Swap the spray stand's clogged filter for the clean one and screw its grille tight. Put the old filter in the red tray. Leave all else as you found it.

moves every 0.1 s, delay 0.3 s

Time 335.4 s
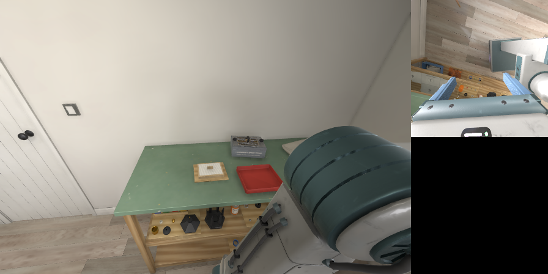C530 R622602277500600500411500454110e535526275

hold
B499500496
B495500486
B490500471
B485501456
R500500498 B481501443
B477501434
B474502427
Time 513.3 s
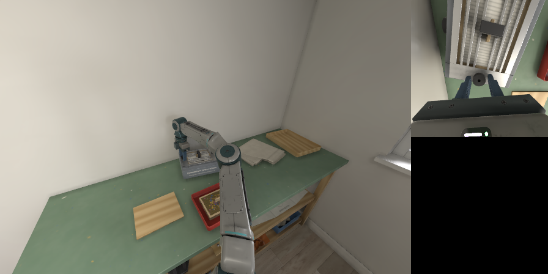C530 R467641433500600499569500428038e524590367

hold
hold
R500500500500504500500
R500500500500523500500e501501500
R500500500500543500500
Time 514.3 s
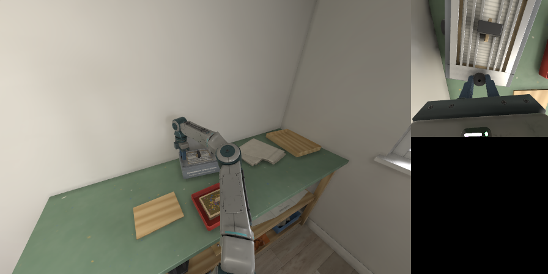C530 R466641433500600500522500402026e524588366

R501500499499558500500e498495498
R501500499499558500500
R501500499499558500500
R501500499499557500500e498494497
R501500499499557501500
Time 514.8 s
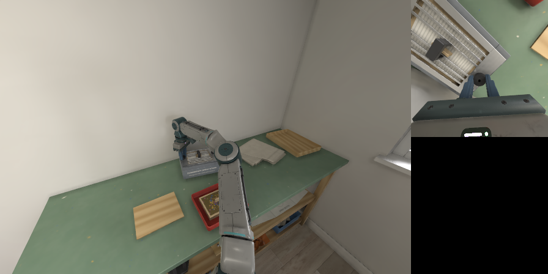C530 R466641433500600500429501430026e522585365

R500500498499558501500
R500500498499558501500e497493497
R500500498499558501500
R500500498500558500500e498494497
R500500499500558500500
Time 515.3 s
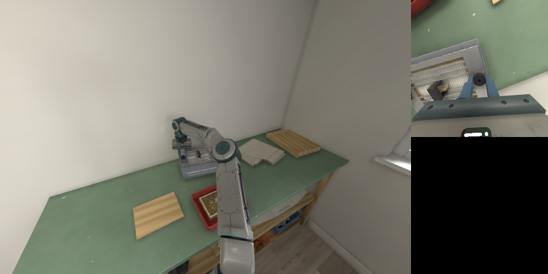C530 R467641433500600500402500522026e520581363

R500500499500557500500
R500500499500553500500
R500500499500548500500e497494497
R499500499500542500500
R499500499500538500500
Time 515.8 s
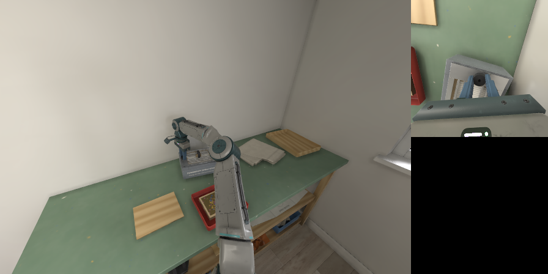C530 R467641433500600500461500592026e518577362

R499500499500533500500
R499500500500527501500
R499500500500517501500
hold
hold
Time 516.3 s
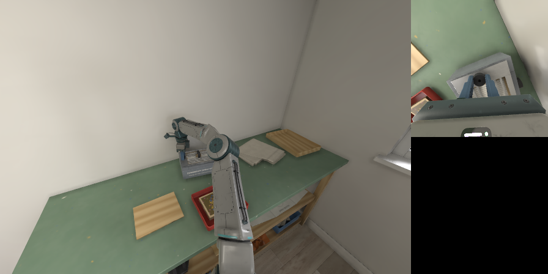C530 R467641433500600500514500599027e516575361

hold
R500500499500502500523
hold
hold
hold
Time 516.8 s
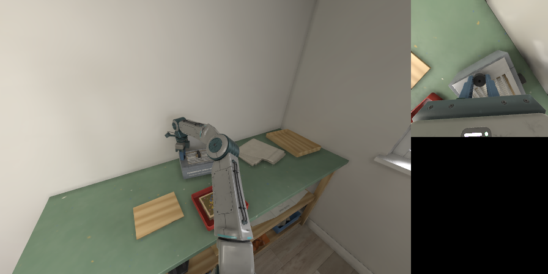C530 R466641433500600500517500599050e516575360

R500492500500500500540e500501501
R500478500500500500540e498497499
R502463500500499500530e496491495
R503451498500495500500e494487493
R509448493500486500500e501483490
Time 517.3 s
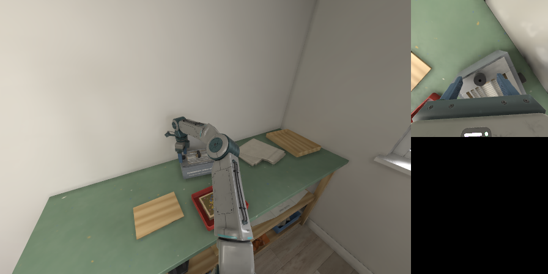C530 R467637433500600500518500598090e516574360

R518452487500473500500e514479487
R528460481500460500500e528476484
R534471476500450500500e538477481
R537481474500445499500e543480480
R538487473500443499500e545485480
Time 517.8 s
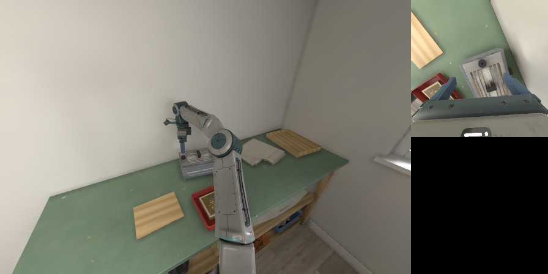C530 R473614428499600500483500599110e520565354

R537489473500443500500e544488479
R537490473499444500500e543492479
R533491475499449500500e538496481
R527494481499459499500e530499485
R518497487499473500500e520501491
